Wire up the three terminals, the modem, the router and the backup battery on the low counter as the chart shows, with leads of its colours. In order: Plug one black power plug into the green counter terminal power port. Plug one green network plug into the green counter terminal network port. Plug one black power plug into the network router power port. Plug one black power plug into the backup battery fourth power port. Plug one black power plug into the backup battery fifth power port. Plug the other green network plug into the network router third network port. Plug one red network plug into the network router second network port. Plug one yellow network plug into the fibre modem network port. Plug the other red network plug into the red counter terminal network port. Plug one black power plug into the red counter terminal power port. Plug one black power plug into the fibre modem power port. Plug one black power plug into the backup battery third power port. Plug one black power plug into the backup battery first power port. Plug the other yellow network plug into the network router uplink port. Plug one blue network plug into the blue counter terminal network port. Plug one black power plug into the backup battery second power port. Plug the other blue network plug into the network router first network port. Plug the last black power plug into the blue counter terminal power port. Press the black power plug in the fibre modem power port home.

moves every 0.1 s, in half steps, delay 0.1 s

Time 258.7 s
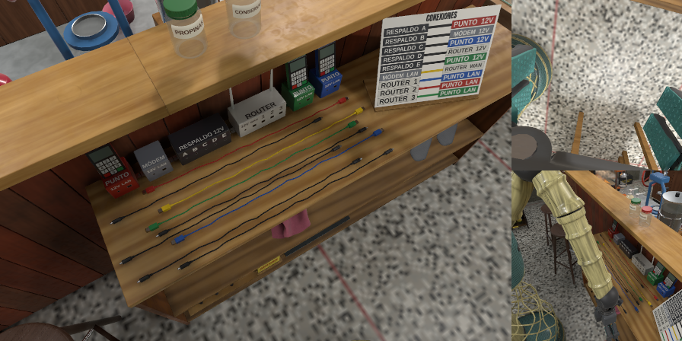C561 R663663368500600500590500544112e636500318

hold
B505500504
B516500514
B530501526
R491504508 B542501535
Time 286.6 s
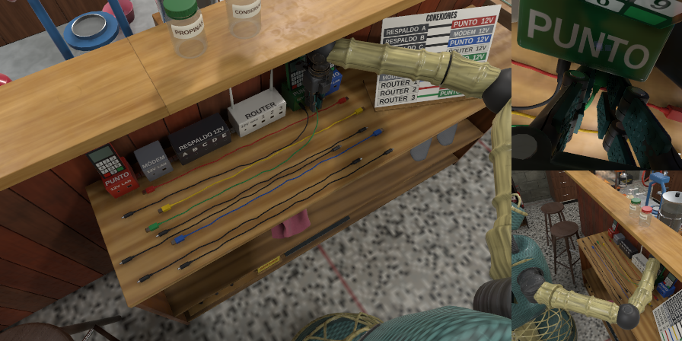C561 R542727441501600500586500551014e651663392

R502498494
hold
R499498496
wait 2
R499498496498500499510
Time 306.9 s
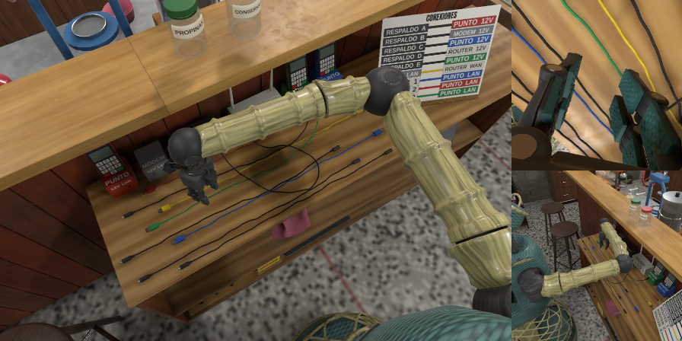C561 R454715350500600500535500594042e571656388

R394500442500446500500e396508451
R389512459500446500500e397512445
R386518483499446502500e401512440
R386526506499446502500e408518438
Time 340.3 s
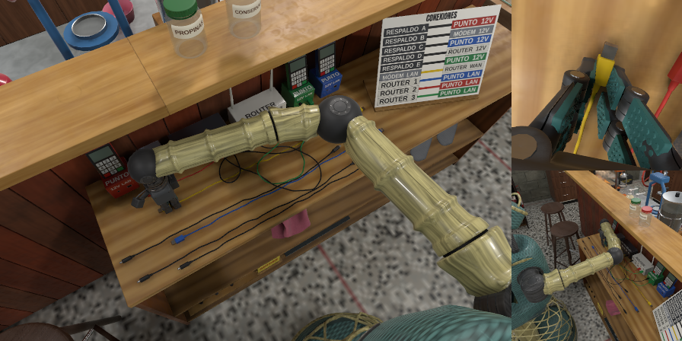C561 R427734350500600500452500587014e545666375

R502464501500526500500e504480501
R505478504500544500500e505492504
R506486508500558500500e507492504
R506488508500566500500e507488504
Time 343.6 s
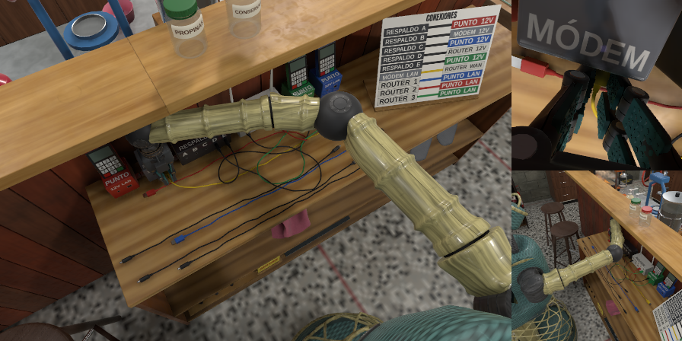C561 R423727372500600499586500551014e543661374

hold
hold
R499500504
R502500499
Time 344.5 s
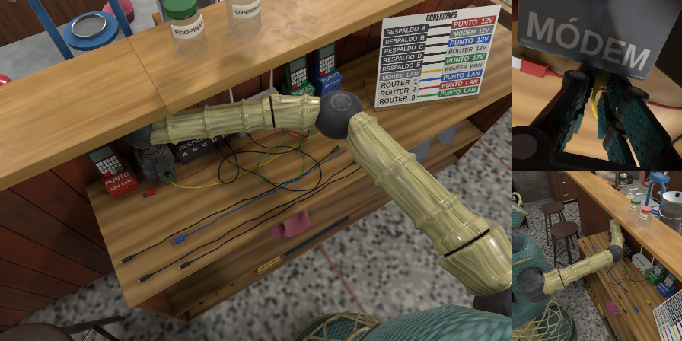C561 R423727372499600501586501551014e544661375

hold
R500500500
hold
hold
R501490496
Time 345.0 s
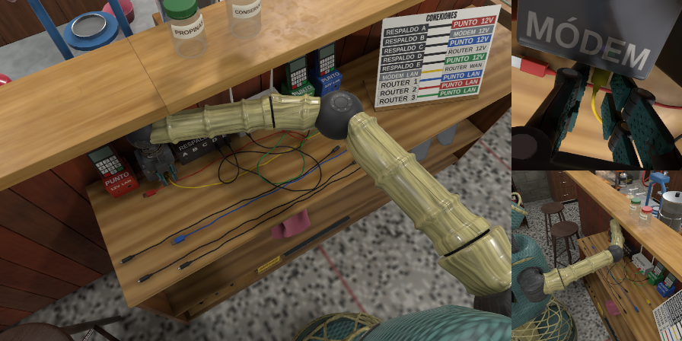C561 R423727372499600500586501551023e544661375

R503474488500498500500
R511470468501492498500e507486504
R521482433501482498500e512490508
R522494423501464498509e511490505
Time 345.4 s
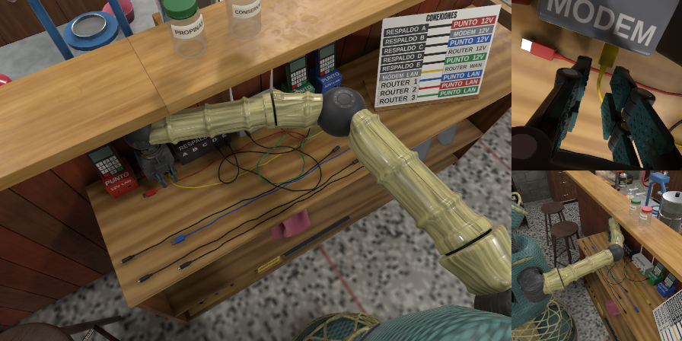C561 R425723366500600500584500555023e545659375

R514498437501446498500e502496501
R502498459501434498500e495502496
R494498479501430498500e490500493
R491500489501430498500e488502492
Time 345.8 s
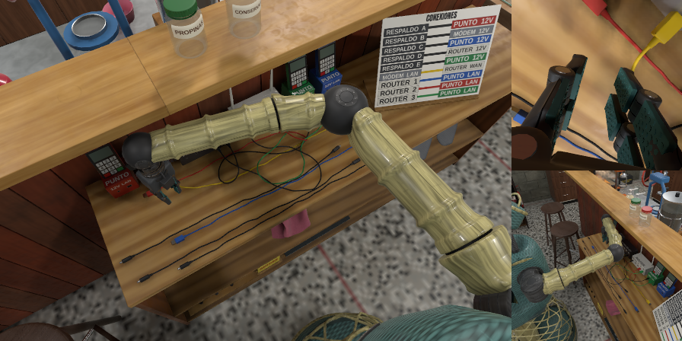C561 R427722354500600501554499584032e546657376

R487498494500430500500e489508495
R487498494500430500500e489506495
R488504492500432500500e490502493
R481504501502434501500e486502490
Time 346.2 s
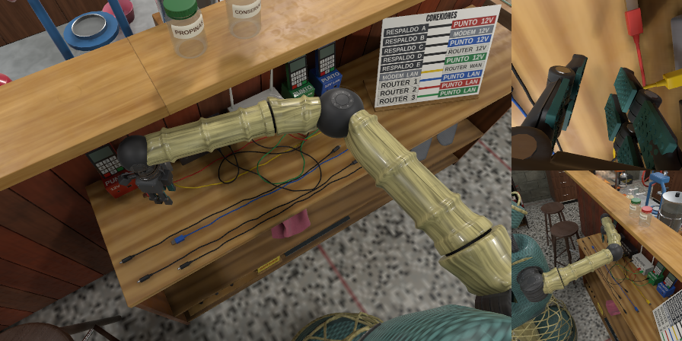C561 R425722353500600502503498600032e544658374

R472504519502438501500e481506486
R462504531502452501500e474510482
R457508540504468501500e469512478
R462510539504480501500
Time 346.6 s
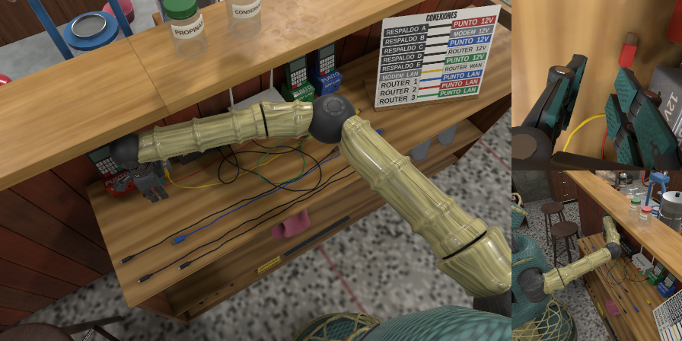C561 R418723358499600503462497593032e539660371

R473506530504490501500
R484502518501496502500
R494500507501498502500
hold
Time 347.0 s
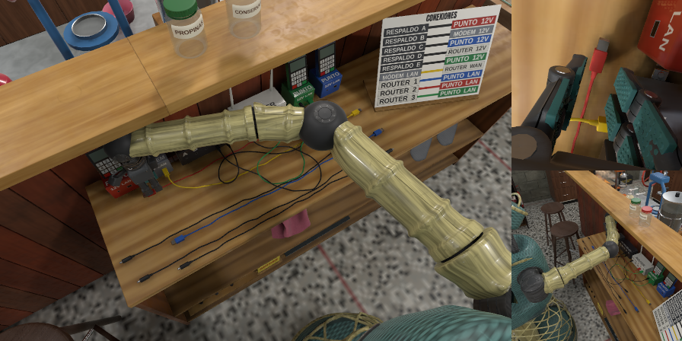C561 R412725363498600504455496589032e534661367

hold
R502512499498500499491
R502526499495498496500
R502534499495496496500e494530498
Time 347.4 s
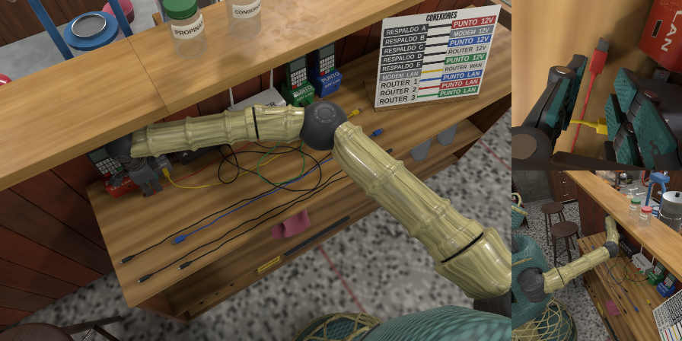C561 R413727363498600503455496589026e534661367

R501534498494498498500
R502530499
R502522499
R500510500
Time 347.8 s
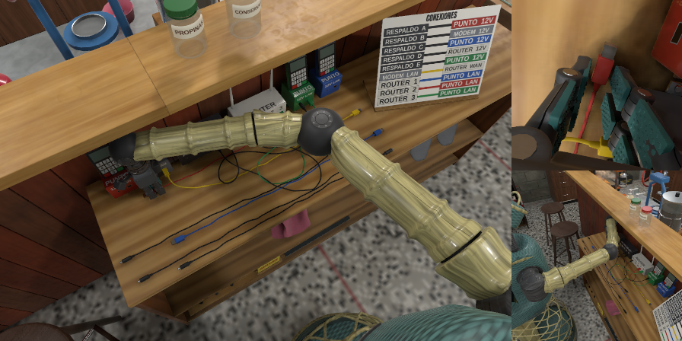C561 R413733363500600500454500589023e533667367

hold
hold
R500498500500498500477
hold
hold
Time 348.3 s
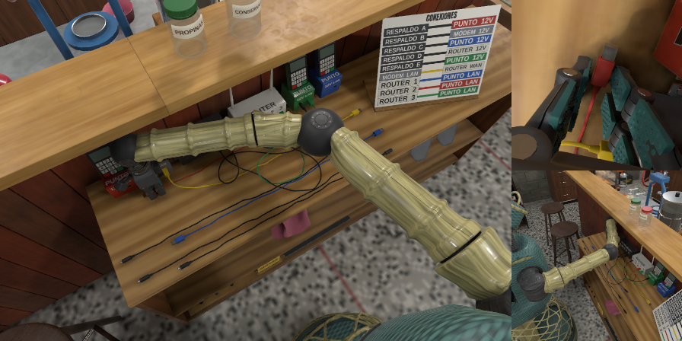C561 R413734363500600500453500588023e533667367

hold
hold
hold
R501484498500502500500
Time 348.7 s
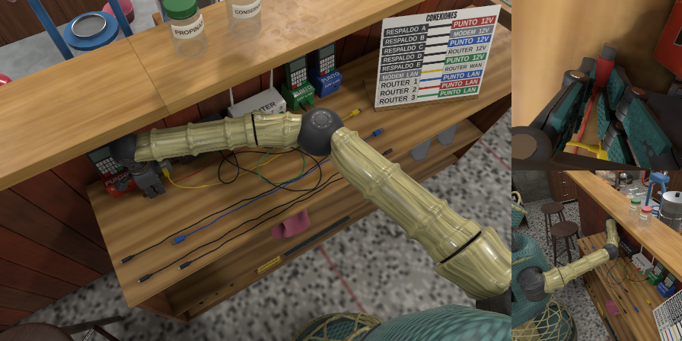C561 R413734363500600500453500588014e533667367

R502466492500504500500
R509456469500510500500
R514458444501518498500e508478507
R513464435501534498500e505482504
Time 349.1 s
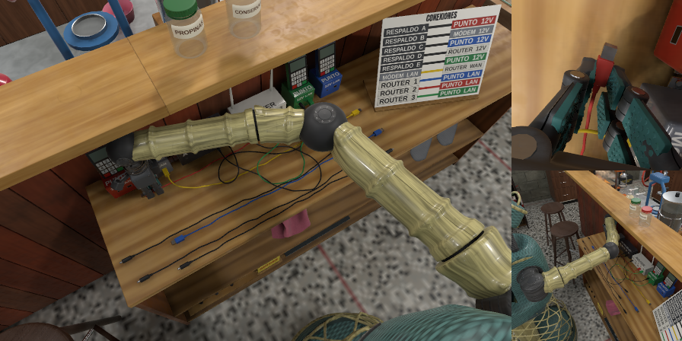C561 R414727358499600500458499591014e534663368

R507474440500550500500e500484500
R499490460498560499500e493492494
R490496485498564499500e488500490
R485496496498564499500e485498487
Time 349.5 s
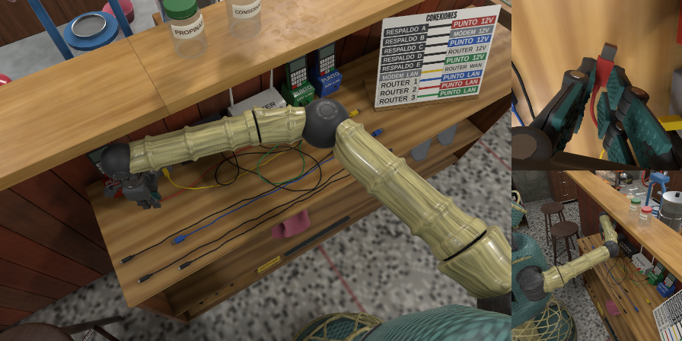C561 R415723348500600500496499600014e535660368

R485498496500564500500e485494487
R487504496502564501500e486502490
R484498497500564500500e489494488
R485502496500562500500e485500487
